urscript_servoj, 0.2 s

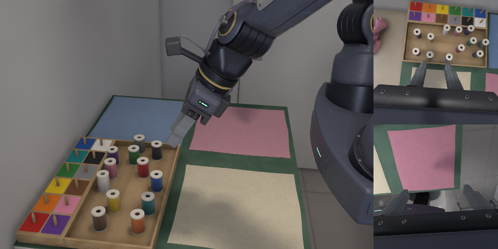R joints -18 3 -7 126 -23 58 25, 315 -202 220, 0 0 -100, 0 -100 0, 110. L joints 8 19 19 124 -75 28 68, 465 187 185, 50 0 -87, 0 -100 0, 36. Torso joints 541. Base. Camera 365 810 570, 11 -86 -50, -99 -13 1
servoj([-0.3160, 0.0477, -0.1204, 2.1987, -0.4036, 1.0060, 0.4327]) # right
rq_move(0) # right
servoj([0.1420, 0.3229, 0.3302, 2.1685, -1.3028, 0.4969, 1.1894]) # left
rq_move(171) # left
set_torso([0.541])
set_base([0.000, 0.000, 0.0000])

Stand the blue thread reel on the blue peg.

servoj([-0.3149, 0.0510, -0.1213, 2.1988, -0.4039, 1.0026, 0.4323]) # right
servoj([0.1412, 0.4087, 0.3405, 2.1519, -1.4432, 0.5087, 1.3301]) # left
set_torso([0.542])
set_base([0.000, 0.000, 0.0002])
